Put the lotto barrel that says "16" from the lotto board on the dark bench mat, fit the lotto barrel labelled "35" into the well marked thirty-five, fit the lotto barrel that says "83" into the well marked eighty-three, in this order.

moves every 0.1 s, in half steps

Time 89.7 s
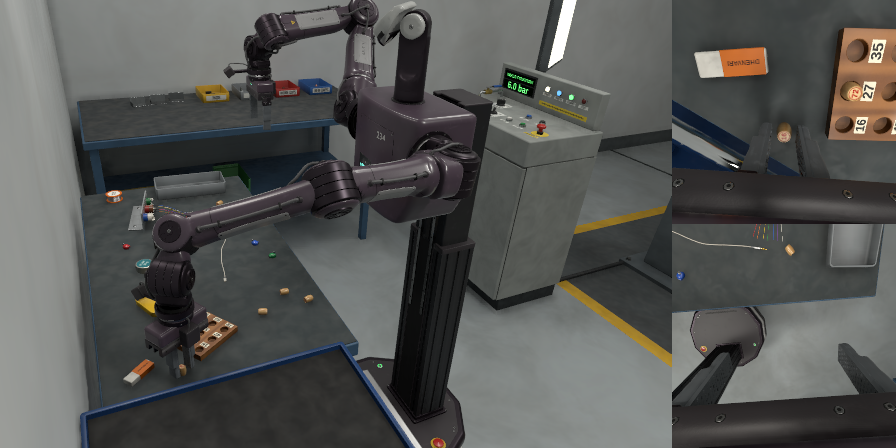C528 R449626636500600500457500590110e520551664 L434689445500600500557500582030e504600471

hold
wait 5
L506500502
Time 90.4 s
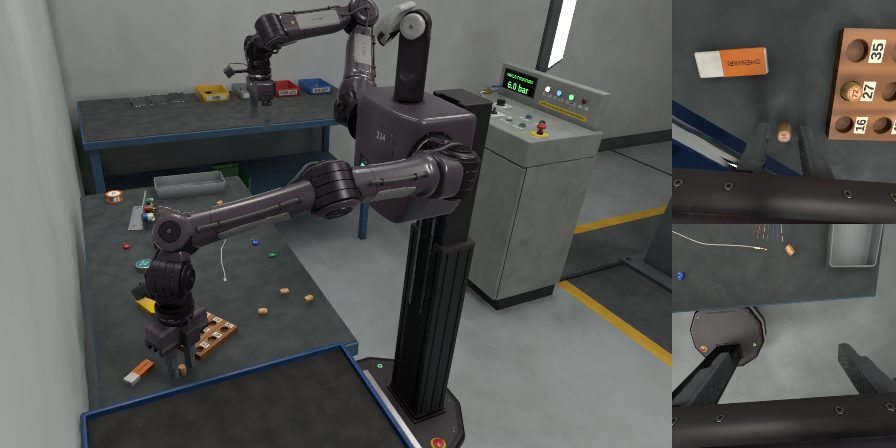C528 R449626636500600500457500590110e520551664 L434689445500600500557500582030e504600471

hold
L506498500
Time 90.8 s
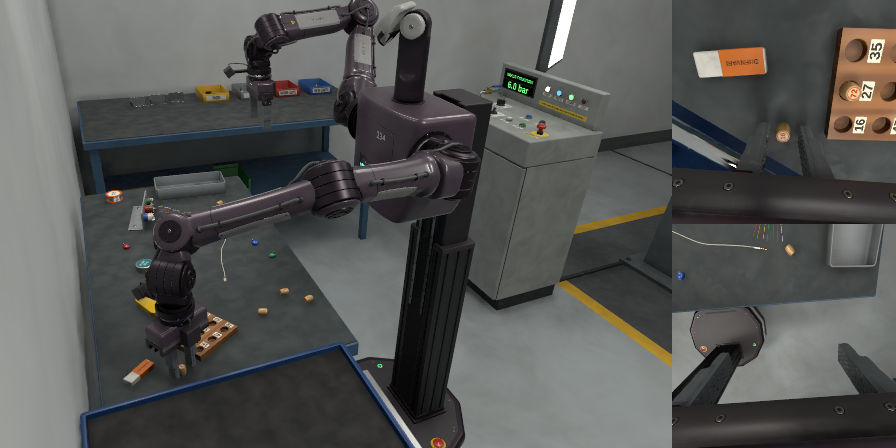C528 R449625636500600500457500590110e520551664 L434689445500600500557500582030e504600471

L506474500
L510450506500496500500
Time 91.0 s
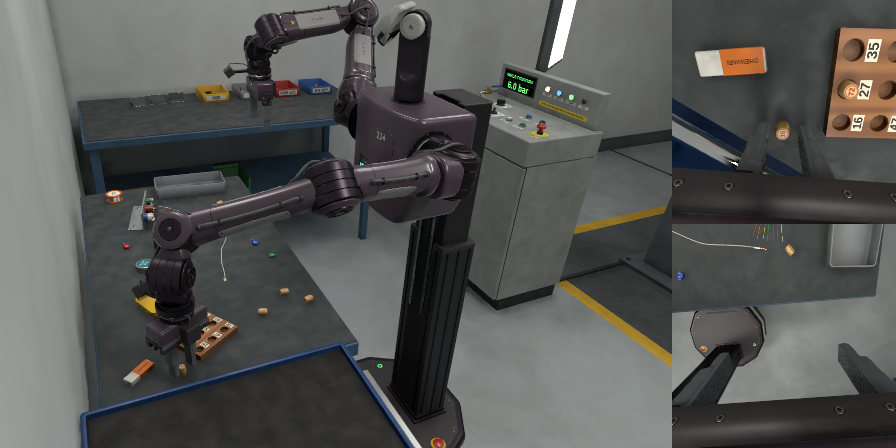C528 R449626636500600500457500590110e520551664 L434687445500600500557500582030e504599471

L530438527503482497500
L555440551507466492500
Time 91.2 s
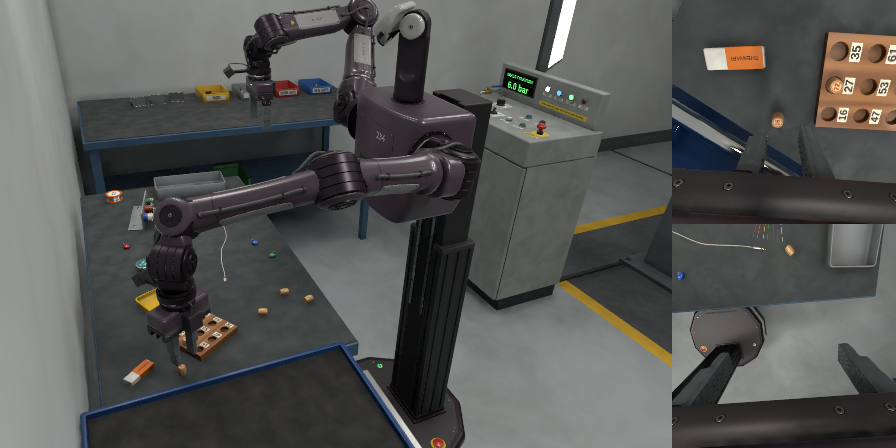C528 R449626636500600500457500590110e520551664 L436681448501600500552499586034e507593468

R504498500 L573462571509452488500e542460458
L583486584508442484500e544464463
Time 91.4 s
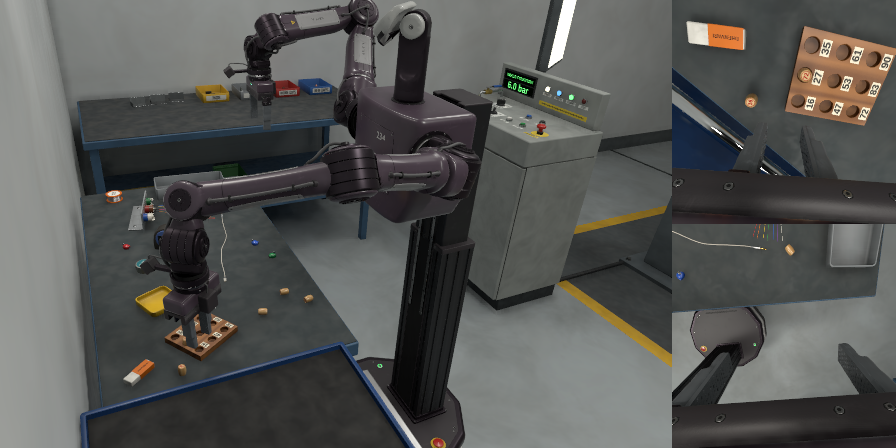C528 R449625636500600500457500590110e520551664 L444676455505600504536495593034e513588462

L588498590509440482500e540474468
L587500591507440481500e536480473
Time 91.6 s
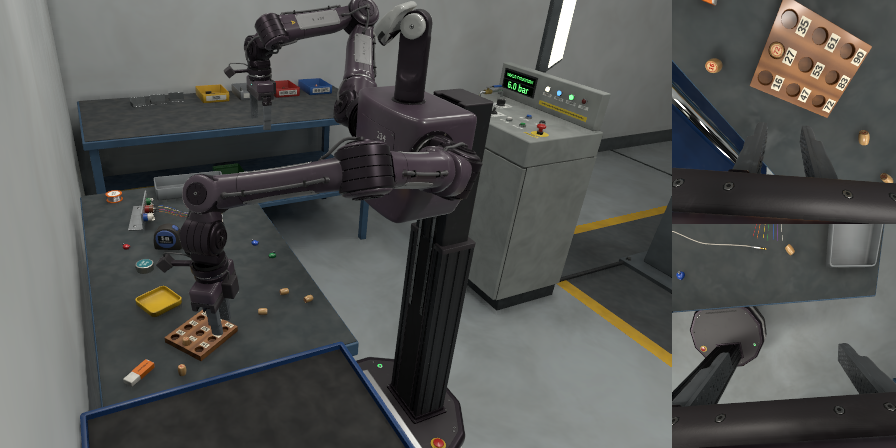C528 R449626636500600500457500590110e520551664 L453675465509599509513490599034e518584458

L587500591506438479500e531484480
L588500590505438476500e527494480
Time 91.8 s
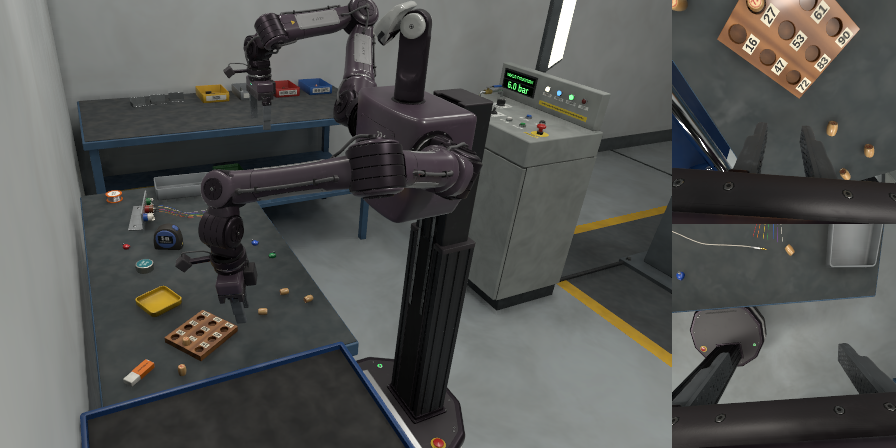C528 R449626636500600500457500590110e520551664 L462675475514598513489488599034e523582455

L588500590503440475500e524496483
L587502591501442475500e520508482
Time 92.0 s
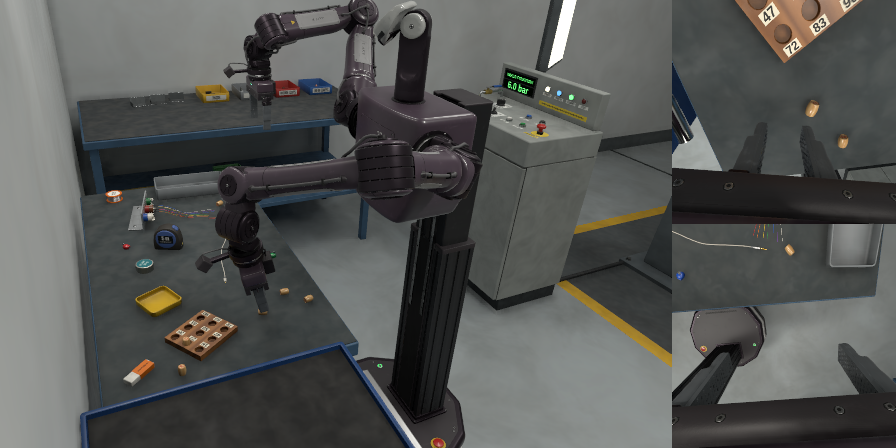C528 R449625637500600500457500590110e520551664 L471675485519597518466490594034e526582453

L584504588501444475500e515520482
L577508577500450477500e510510491
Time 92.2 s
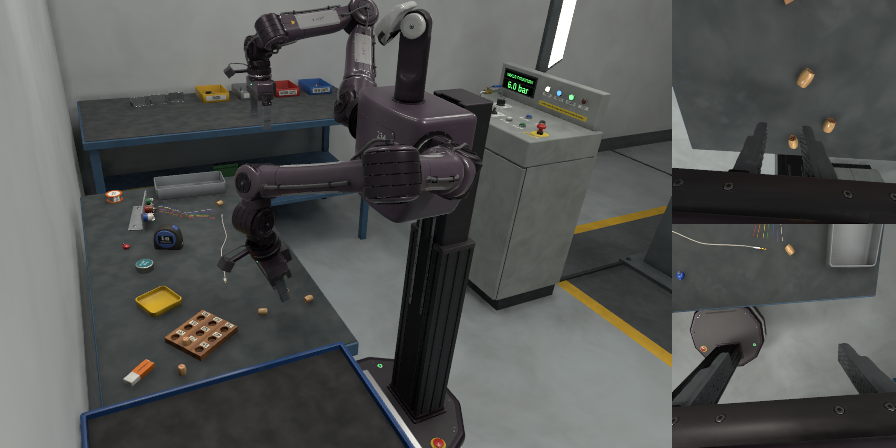C528 R449626637500600500457500590110e520551664 L480676495524595522447494584034e528584451

L557518557501464481500e504506495
L536524535501478487500e494516498
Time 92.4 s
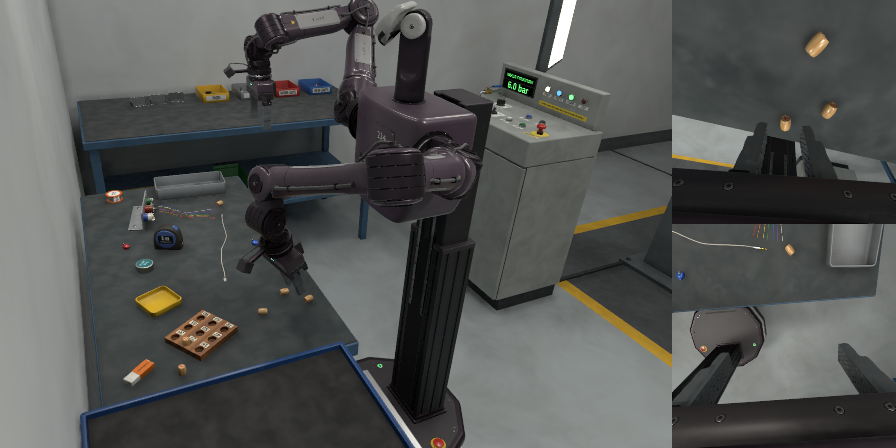C528 R449626637500600500457500590110e520551664 L486677502527593525435498576034e529584450

L517518517500488494500
hold
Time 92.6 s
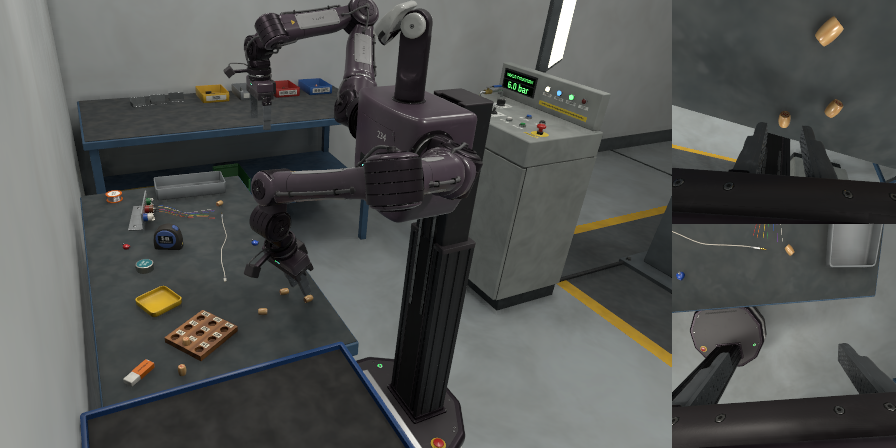C528 R449625637500600500457500590110e520551664 L488680504528592527431500572034e529586450

hold
L504498500
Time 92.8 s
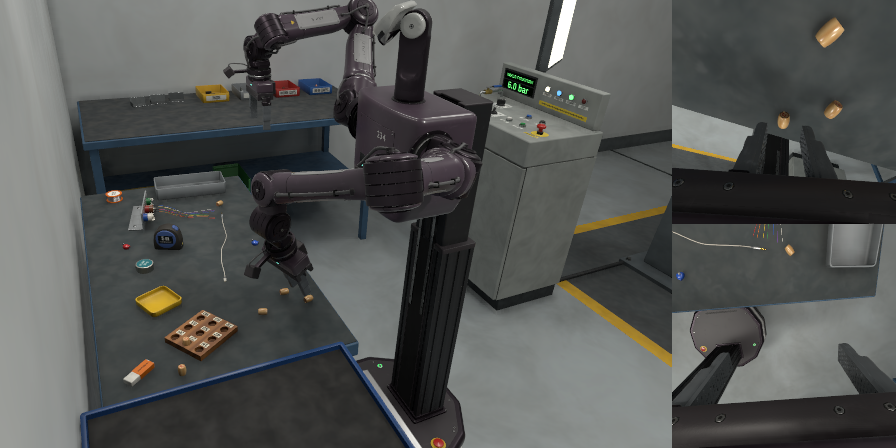C528 R449626636500600500457500590110e520551664 L488680504528592527431500572034e529586450

L504502500500502500500
L507516503
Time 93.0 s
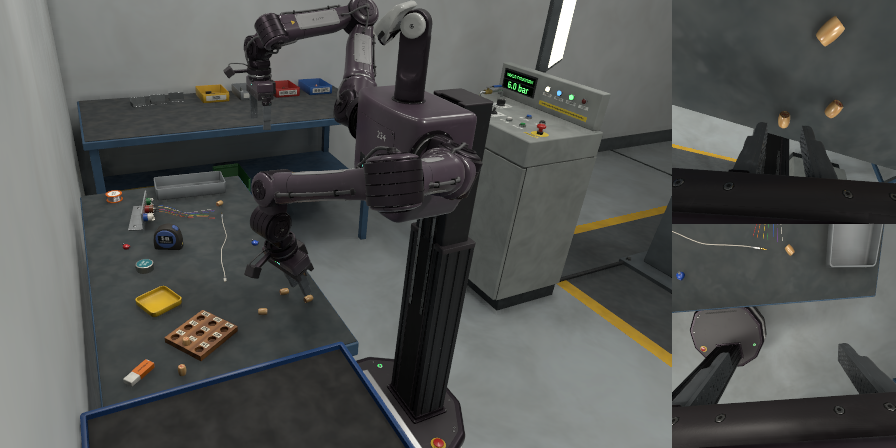C528 R449626636500600500457500590110e520551664 L488680504528592527431500572034e529586450

L512532509500504500500
L515538510
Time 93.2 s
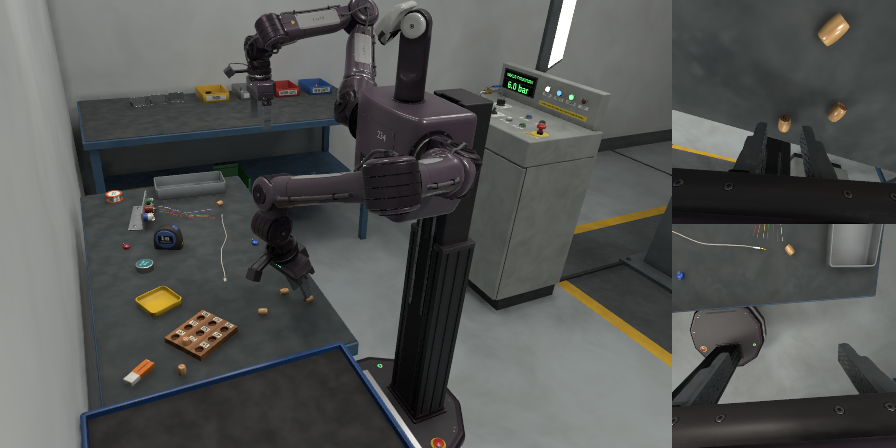C528 R449626637500600500457500590110e520551664 L489683505529592526432500573034e527588450

L513538509500502500500
L512530507
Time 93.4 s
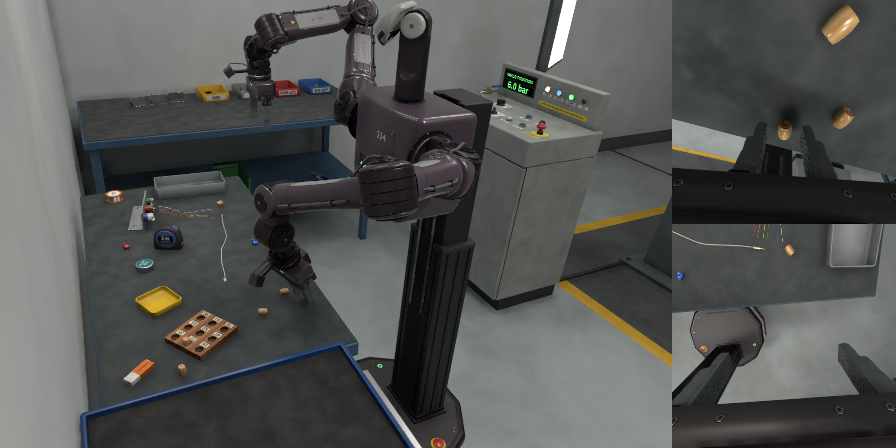C528 R449626636500600500457500590110e520551664 L491688506529592526433501574034e526590450

L509520505
L506510502
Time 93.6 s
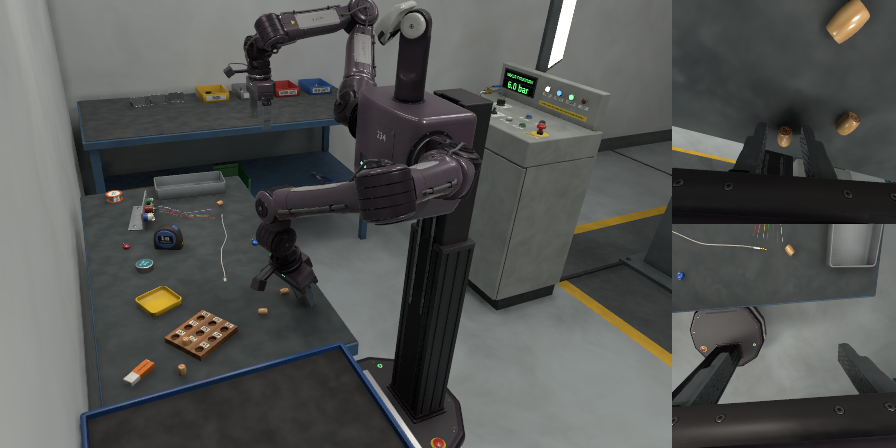C528 R449626636500600500457500590110e520551664 L492690507529592526433500574034e526591450

hold
hold
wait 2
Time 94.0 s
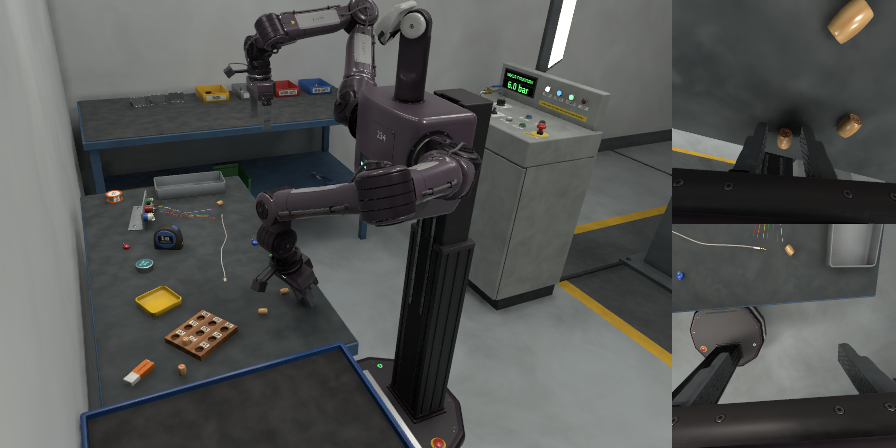C528 R449626637500600500457500590110e520551664 L492691507529592526433500574034e526592450

hold
L501500498
hold
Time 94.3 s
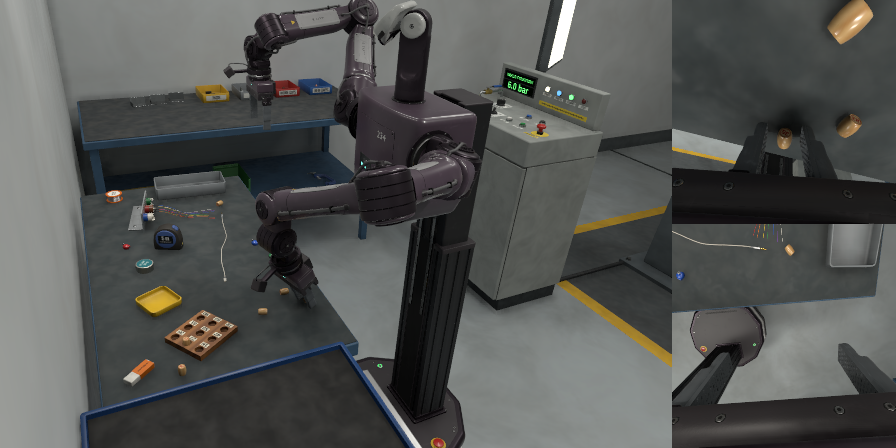C528 R449626637500600500457500590110e520551664 L491691507529592526433500574034e526592450

hold
L502498501
hold
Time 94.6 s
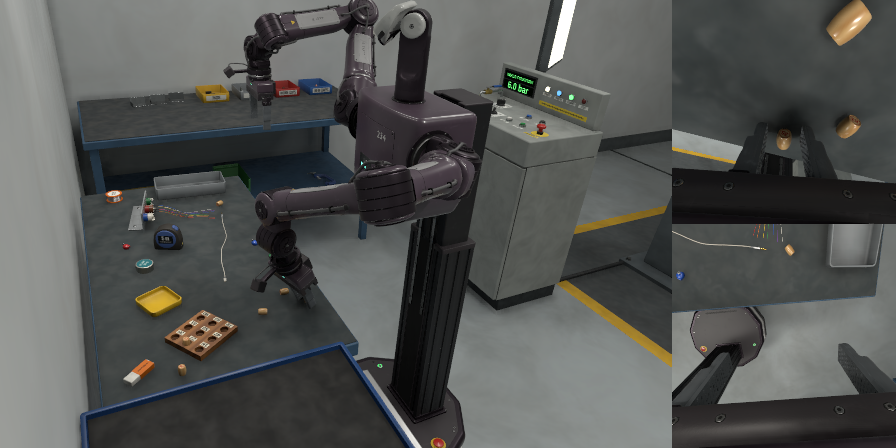C528 R449626636500600500457500590110e520551664 L491691507529592526433500574034e526592450

L503498499500502500466
hold
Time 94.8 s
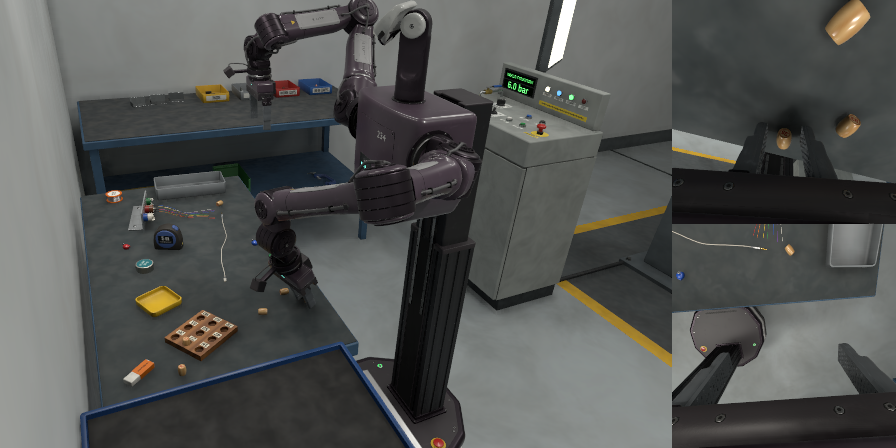C528 R449626637500600500457500590110e520551664 L491690507529592526433500575034e526592450

hold
hold
